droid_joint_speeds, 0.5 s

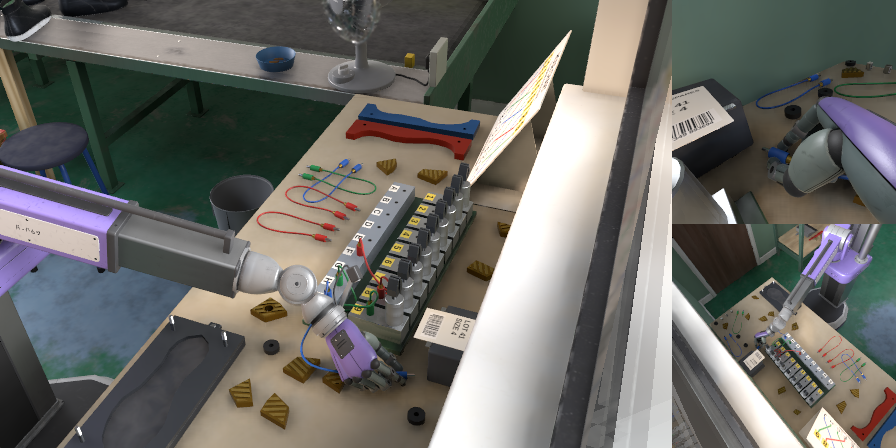R joints -12 77 190 -49 -32 116, 879 116 11, 61 33 -72, 54 -84 7, 0, tips 19 35 120, 16 63 122, 6 36 86, -9 31 78, -18 32 70. Torso joints 590. Base. Camera 1142 -647 962, -34 71 -61, 92 40 -4

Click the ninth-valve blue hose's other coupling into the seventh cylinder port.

[0.00, 0.08, -0.034, 0.00, 0.02, -0.02, 1.00, 0.002, 0.024, -0.006, 0.005, -0.024, -0.007, 0.000, -0.004, -0.013, 0.002, -0.003, -0.010, 0.002, -0.004, -0.014, 0.000, 0.000, 0.000, 0.000]
